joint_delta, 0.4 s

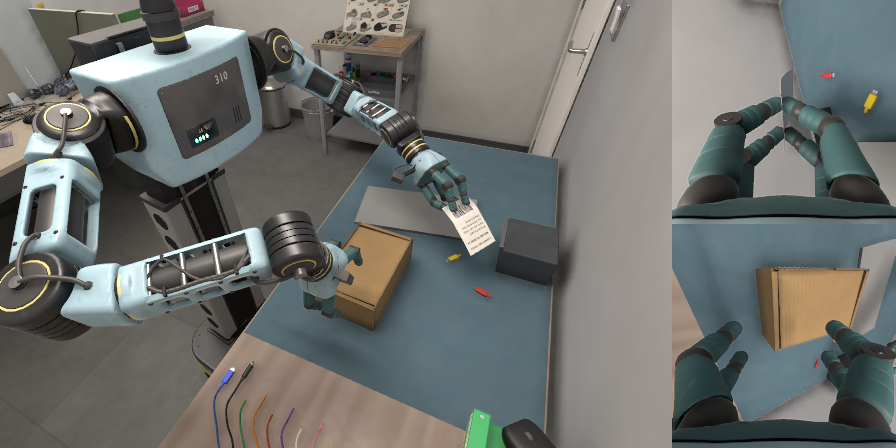R joints 65 46 -68 98 94 -77 -48, 480 -102 950, -4 47 -88, -8 88 47, 84, tips 19 -50 131, 19 50 131, -19 50 131, -19 -50 131. L joints 18 50 -29 114 32 -38 20, 591 190 973, 83 -36 -42, -37 21 -91, 0, tips 19 4 131, 19 -8 131, -19 -5 131, -19 6 130. Torso joints 712. Base. Camera 727 -430 1467, -44 60 -67, 83 55 -6

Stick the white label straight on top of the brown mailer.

Rt500500500i500500500m500500499r500499500 L600606379508865582210500t499489495i500514493m500517492r500487493 B500500500
